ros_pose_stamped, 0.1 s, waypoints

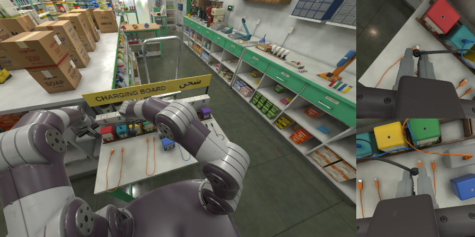R 520 68 230, 47 -2 -88, -3 -100 1, 11. L 511 322 233, 33 20 -92, 52 -85 1, 10. Base. Camera 17 -20 771, 64 -19 -74, -29 -96 0
right_pose: {position: {x: 0.5200, y: 0.0678, z: 0.2304}, orientation: {x: 0.971, y: -0.012, z: 0.240, w: 0.008}}
right_gripper: {position: 0.0107}
left_pose: {position: {x: 0.5108, y: 0.3221, z: 0.2328}, orientation: {x: -0.944, y: -0.266, z: -0.189, w: 0.050}}
left_gripper: {position: 0.0105}
base: {forward: 0.0000, left: 0.0000, turn_left: 0.000}

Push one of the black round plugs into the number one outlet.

right_pose: {position: {x: 0.5690, y: 0.1192, z: 0.2221}, orientation: {x: 0.966, y: 0.005, z: 0.258, w: 0.001}}
right_gripper: {position: 0.0005}
left_pose: {position: {x: 0.5113, y: 0.3286, z: 0.2336}, orientation: {x: -0.942, y: -0.271, z: -0.191, w: 0.055}}
left_gripper: {position: 0.0000}
base: {forward: 0.0006, left: -0.0006, turn_left: 0.000}
